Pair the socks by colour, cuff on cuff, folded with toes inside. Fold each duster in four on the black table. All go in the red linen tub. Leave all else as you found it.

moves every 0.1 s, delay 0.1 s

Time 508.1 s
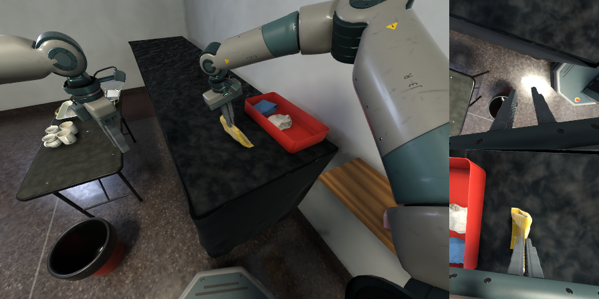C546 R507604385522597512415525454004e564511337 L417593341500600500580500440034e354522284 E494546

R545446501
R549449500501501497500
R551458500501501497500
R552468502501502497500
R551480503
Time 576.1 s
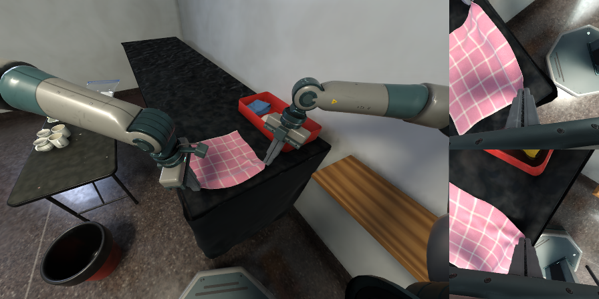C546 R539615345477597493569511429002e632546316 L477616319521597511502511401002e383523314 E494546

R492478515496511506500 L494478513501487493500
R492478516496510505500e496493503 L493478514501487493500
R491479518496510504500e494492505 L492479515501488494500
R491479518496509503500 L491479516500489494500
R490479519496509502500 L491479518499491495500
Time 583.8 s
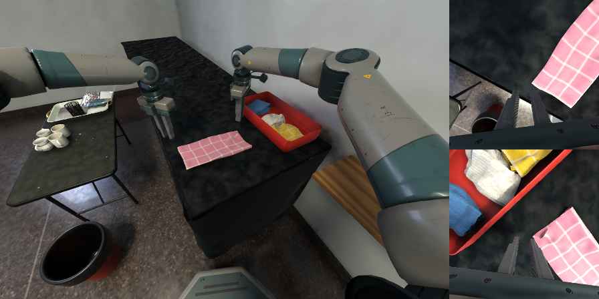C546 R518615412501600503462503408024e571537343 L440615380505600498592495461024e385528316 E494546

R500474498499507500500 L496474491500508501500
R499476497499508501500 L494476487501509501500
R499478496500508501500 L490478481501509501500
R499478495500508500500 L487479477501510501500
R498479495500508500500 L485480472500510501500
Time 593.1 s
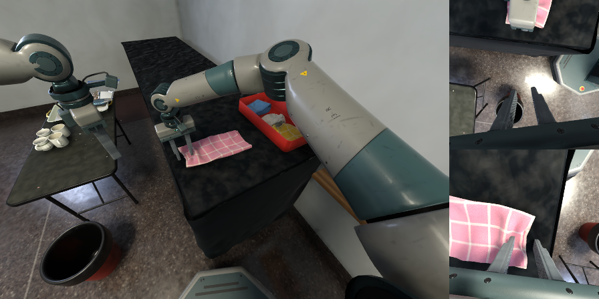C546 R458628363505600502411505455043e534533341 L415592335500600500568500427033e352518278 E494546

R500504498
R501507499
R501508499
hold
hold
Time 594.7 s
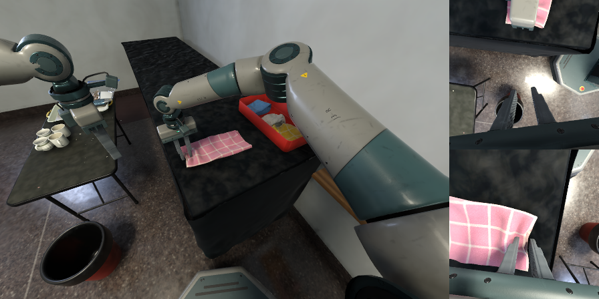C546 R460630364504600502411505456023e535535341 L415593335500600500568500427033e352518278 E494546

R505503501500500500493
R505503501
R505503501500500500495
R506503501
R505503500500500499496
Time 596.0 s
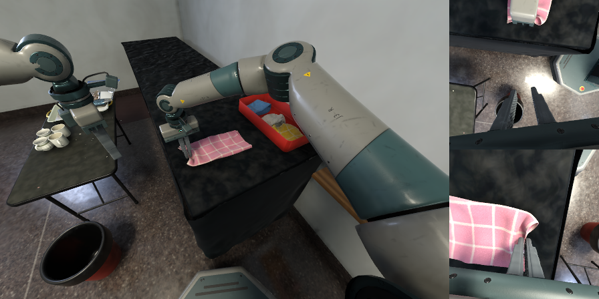C546 R461629365504600502411505456004e536534342 L415592335500600500568500427033e352518278 E494546

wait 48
R504492500500500500500
R506481500499500501500
R507472501
R509467502499500502495
R511468503
R515470505
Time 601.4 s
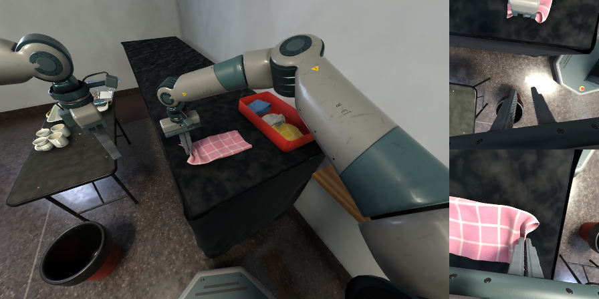C546 R463623365503600502410504456003e539531341 L415592335500600500568500427033e352518278 E494546

R518472507499500501500
R520474508
R523475510499501502500
R526477510
R529479512499501502500
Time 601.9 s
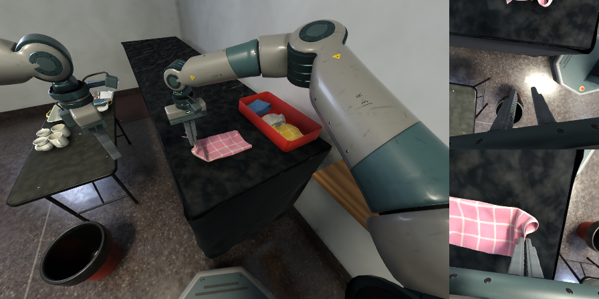C546 R469613368502600501410502456003e547525341 L415592335500600500568500427033e352518278 E494546

R530482512
R531484513e527494499
R532486513499500501500e526495499
R534489514499500501500e529496498
R535492514499500502500
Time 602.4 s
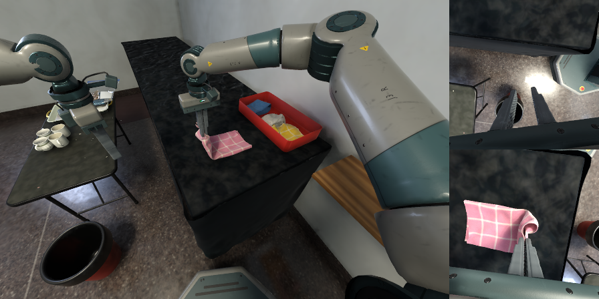C546 R480606373499600500410499456003e558522341 L415593335500600500568500427033e351518278 E494546

R536495515
R535498515499501502500
R535501514
R534504514
R534506514500500501500
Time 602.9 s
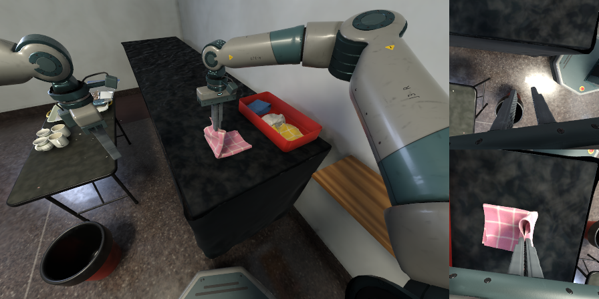C546 R492604379497600499410497457003e570522340 L415593335500600500568500427033e351518278 E494546

R532509513500500502500
R531512513
R529515512499501502500
R527517511
R525519510
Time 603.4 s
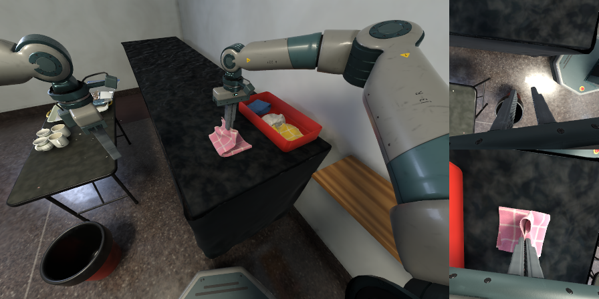C546 R506608385495600498410495457003e579526340 L414593335500600500568500427033e351518278 E494546

R522521509500500502500
R519523507500500502500
R517525506
R513526504499500502500
R510527503
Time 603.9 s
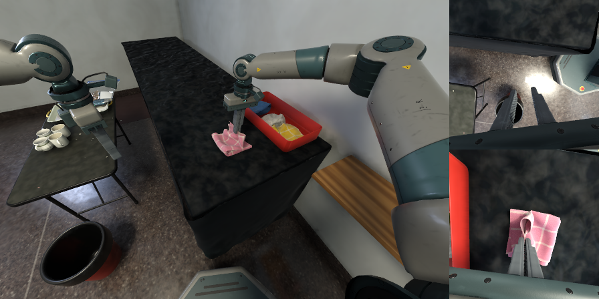C546 R514616388493600497410492458003e585532340 L414593335500600500568500427033e351518278 E494546

R507527502499501502500
R504520501
hold
hold
R501500499
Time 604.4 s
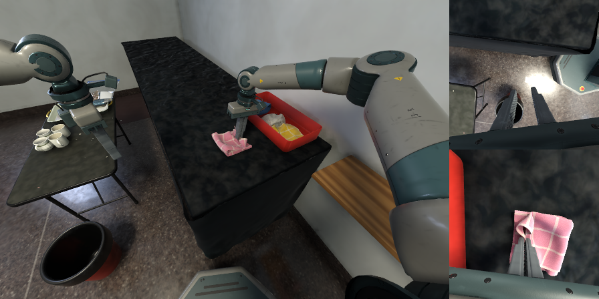C546 R516626389491600496410490459003e587538340 L414593335500600500568500427033e351518278 E494546

hold
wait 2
R502496500499500501500
R504493501499500503500e502500500
R506492502498500504500e506500498
R507493502499500504500
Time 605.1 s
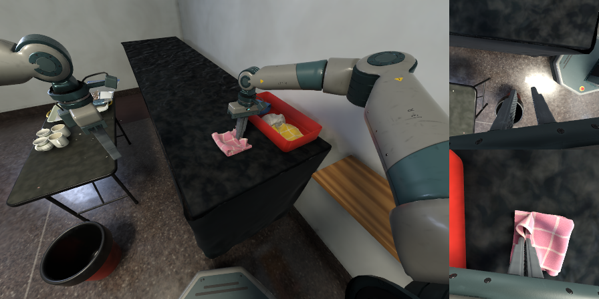C546 R517625389490599495410489459003e588538340 L414593335500600500568500427033e351518278 E494546

R507495501498500504500
R506497501499500504500
R506499501
R506501500499500503500
R506502500498500503500
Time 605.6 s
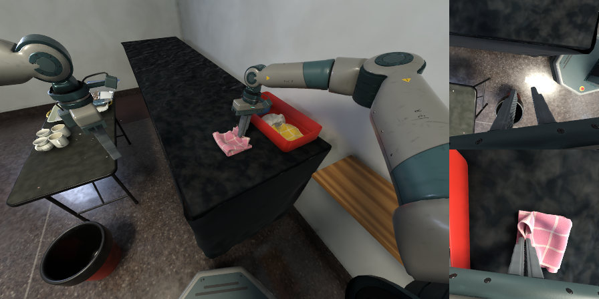C546 R519624390485599493410484459003e591538339 L414593335500600500568500427033e351518278 E494546

R506504499
R505503499499500502500
hold
R502500499
hold
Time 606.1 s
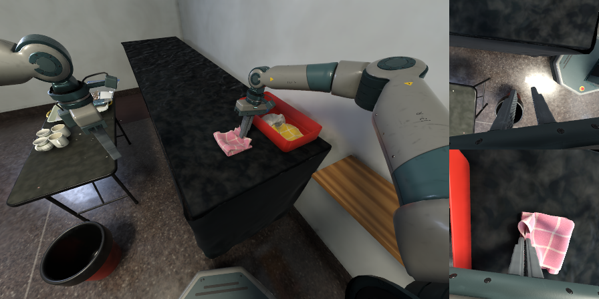C546 R521625390482598492411481459003e593540339 L414593335500600500568500427033e351518278 E494546

hold
hold
R502500500502500497510
R503502501503500494513
R504503501504500491500
R505503501505500489508
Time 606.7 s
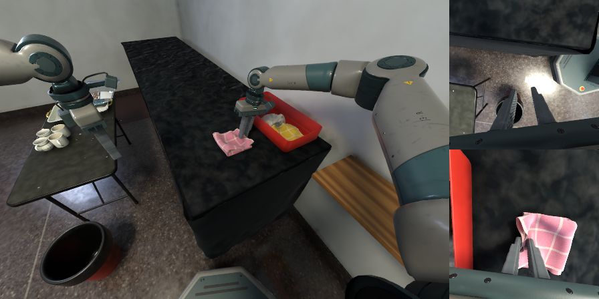C546 R521626391485599494410484459016e593540339 L414593335500600500568500427033e351518278 E494546

R507502502505500488500
R507501502505500489500
R508501503504500492500
R509500503
R511501504
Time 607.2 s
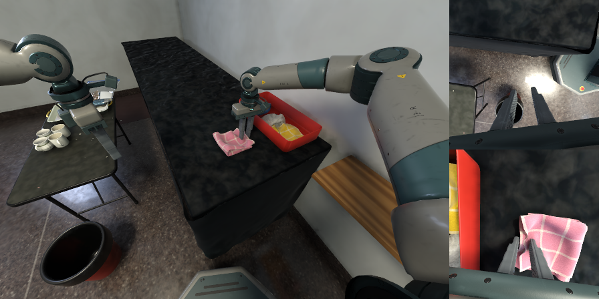C546 R524627392499600499409499458024e588536340 L415593335500600500568500427033e351518278 E494546

R513500505
R514500505
R513500505
R511499504
R509498503
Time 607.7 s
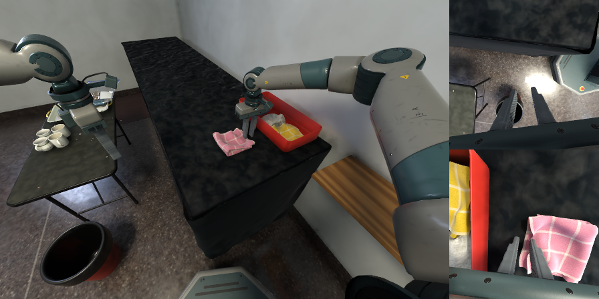C546 R528627394500600500409500458024e590536339 L414593335500600500568500427033e351518278 E494546

R506490501
R503481500
R501467499
R501457499
R500456499
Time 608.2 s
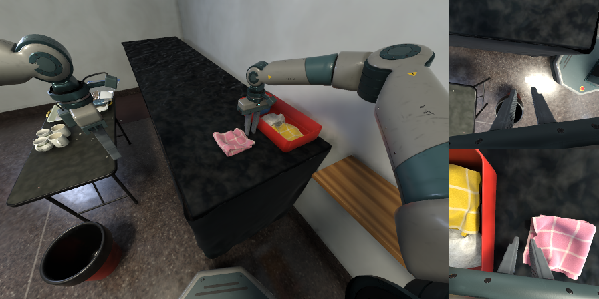C546 R530623395500600500409500458024e591534339 L414593335500600500568500427033e351518278 E494546

R500462499500500500504
R498475498500500499500e494485498
R495487496501500498504
R489494493501500497500
R483497490501500497504
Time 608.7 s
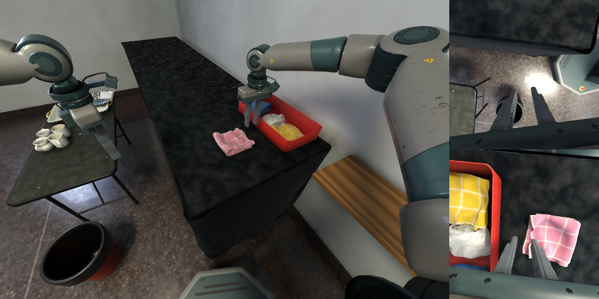C546 R529610394501600501409501458032e591527337 L414593335500600500568500427033e351518278 E494546

R476498486501500497500
R469499483501500497504
R462500479
R456500476502500498504
R451499473502500498500
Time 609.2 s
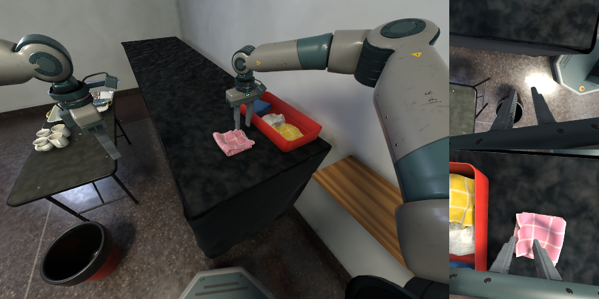C546 R520610390505600502409505458040e584524339 L414593335500600500568500427033e351518278 E494546

R446499471502500497504
R442499469
R442500468501500497500
R457500476e460496502
R475500485
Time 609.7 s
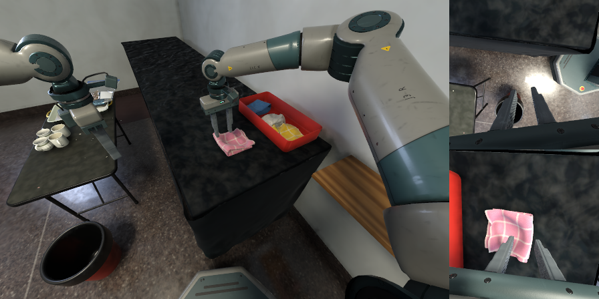C546 R497610378509600504410510459048e568522341 L415593335500600500568500427033e351518278 E494546

hold
hold
hold
hold
R504507502500499500500
